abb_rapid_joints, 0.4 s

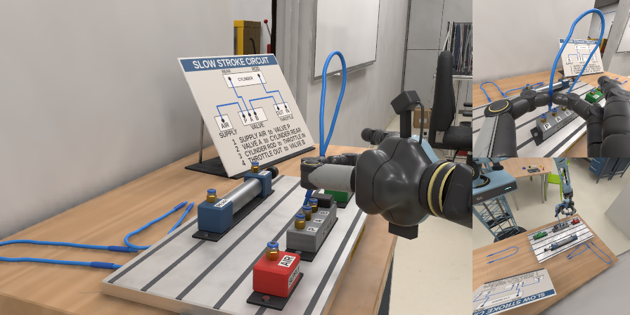R joints -61 70 2 85 111 -97 67, 573 428 152, 64 -77 -7, -77 -64 -1, 1, tips 0 -14 158, 30 95 176, 0 10 160, -30 95 176. Torso joints 649. Base. Camera 604 1073 319, 14 -96 -24, -99 -14 0
MoveAbsJ [-61.2,69.6,1.6,84.6,111.1,-96.9,67.5], vmax, fine, tool0;
g_MoveTo 0.7;
Set_thumb [0.0,-13.7,158.3];
Set_index [30.3,95.1,176.4];
Set_middle [0.0,10.3,160.4];
Set_ring [-30.3,94.6,176.2];
Set_torso [648.7];
Set_base [0.0,0.0,0.0];

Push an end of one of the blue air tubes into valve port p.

MoveAbsJ [-59.5,72.5,0.9,81.7,109.6,-95.5,66.7], vmax, fine, tool0;
g_MoveTo 0.0;
Set_thumb [0.0,-0.2,149.7];
Set_index [30.3,95.4,176.0];
Set_middle [0.0,-13.7,143.3];
Set_ring [-30.3,94.2,176.4];
Set_base [-0.1,0.0,0.0];
